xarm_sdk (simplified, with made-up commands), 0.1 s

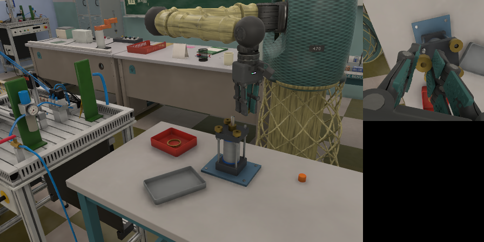R 695 -284 229, -1 0 -100, 63 -78 0, 22. Base. Camera 1600 -281 607, -88 -21 -43, -21 98 -5
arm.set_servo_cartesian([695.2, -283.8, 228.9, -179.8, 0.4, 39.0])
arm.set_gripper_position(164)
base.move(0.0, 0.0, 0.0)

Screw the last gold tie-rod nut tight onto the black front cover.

arm.set_servo_cartesian([696.2, -283.7, 209.4, -179.8, 0.3, 39.0])
arm.set_gripper_position(73)
